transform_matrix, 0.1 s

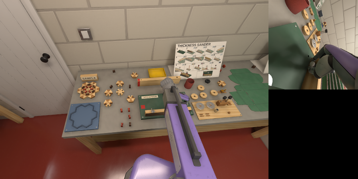R 558 17 45, -41 -28 -87, 41 -91 10, 0, tips 14 33 122, 16 65 123, 7 31 75, -8 29 69, -17 31 58. Base. Camera 26 197 829, 57 20 -80, 33 -94 0
matrix: 0.814 0.414 -0.407 0.558 0.321 -0.905 -0.278 0.017 -0.484 0.095 -0.870 0.045; gripper: 0.000; thumb: 0.014 0.033 0.122; index: 0.016 0.065 0.123; middle: 0.007 0.031 0.075; ring: -0.008 0.029 0.069; little: -0.017 0.031 0.058
base: 0.000 0.000 0.000

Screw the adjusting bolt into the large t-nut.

matrix: 0.688 0.388 -0.613 0.559 0.529 -0.846 0.058 0.016 -0.497 -0.365 -0.788 0.046; gripper: 0.005; thumb: 0.014 0.028 0.122; index: 0.016 0.070 0.123; middle: 0.007 0.032 0.076; little: -0.016 0.031 0.059
